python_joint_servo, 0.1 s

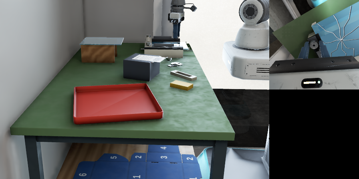R joints 36 22 126 0 32 -19, 392 -241 72, 0 1 -100, 30 95 0, 29. Torso joints 484. Base. Camera 428 1509 402, 10 -93 -34, -99 -11 0
arm.servo_j([0.630, 0.386, 2.205, 0.004, 0.557, -0.325])
arm.gripper.move(0.029)
torso.move(0.484)
base.move(0.000, 0.000, 0.000)

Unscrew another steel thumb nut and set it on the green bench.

arm.servo_j([0.628, 0.388, 2.201, -0.001, 0.563, 0.214])
